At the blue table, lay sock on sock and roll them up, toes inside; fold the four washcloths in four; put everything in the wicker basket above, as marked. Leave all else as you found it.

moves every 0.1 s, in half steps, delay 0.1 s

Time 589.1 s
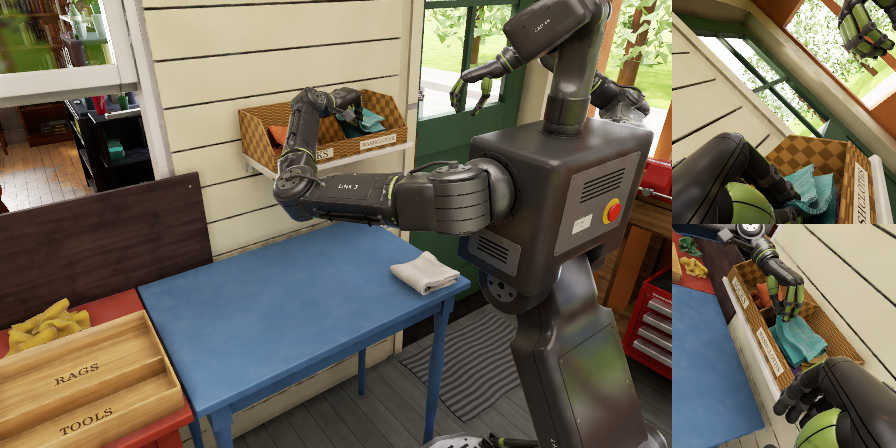C527 R588574568479598504404479521028t515525624i521568625m504568625r488568621l473570609e683572545 L516582572532575557448565444000t515463625i521448626m505449626r488453622l473451609e482589463

L497502495494502506500
L498504494491500508500
L497504492489500509500
L496504493491500508500
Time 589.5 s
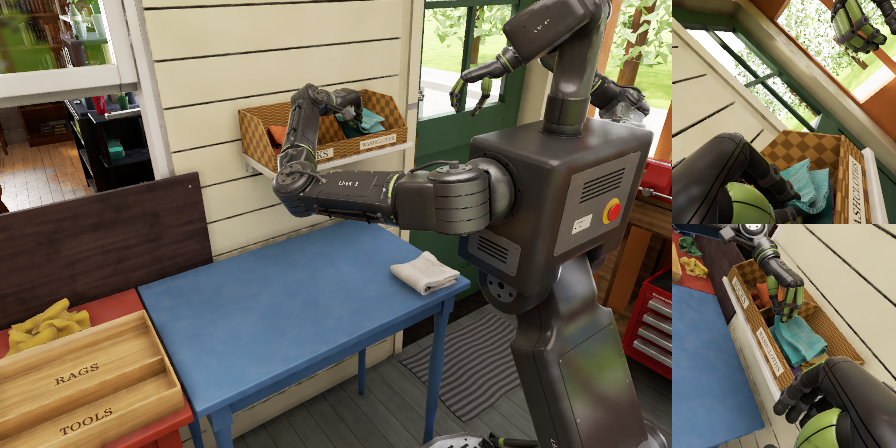C527 R588574568479598504404479521028t515525624i521568625m504568625r488568621l473570609e683572545 L515584571528580553444559441000t515463625i521448626m505449626r488453622l473451609e482587463

L497504495494500506500
hold
L500498496498500501500
hold
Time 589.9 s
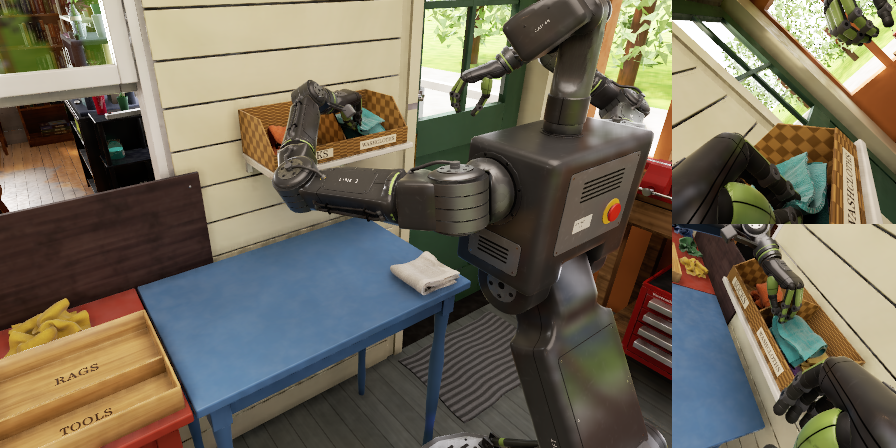C527 R588574568479598504404479521028t515525624i521568625m504568625r488568621l473570609e683572545 L515585571526583550442555439000t515463625i521448626m505449626r488453622l473451609e482585464

L500498496
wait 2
L501496497t503470486i498517492m500509495r500499500l499498500
Lt501486494i500502499m500498498r499492500l498491501
L502494496499500503500t499505499i499489500m500491498r499480502l499482501
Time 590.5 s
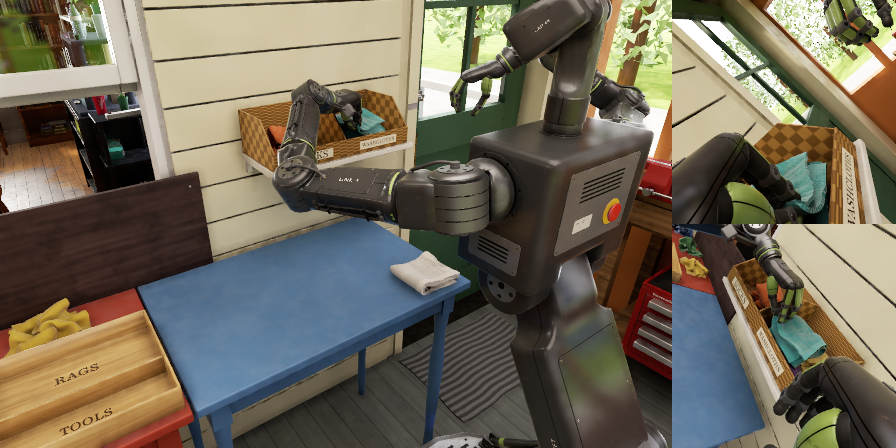C527 R588574568479598504404479521028t515525624i521568625m504568625r488568621l473570609e683572545 L515585571526583550442554439000t516463625i522448626m504449626r488452622l473451609e482585464

L502492496t499512499i498485500m500487499r500485500l500482500
L503492498498500501500t499514500i498484500m500486500r501493499l501489499
L503494498497498502500i499492499r501495499l501494499
L502494496t500503500i500498499m500496500r500495500
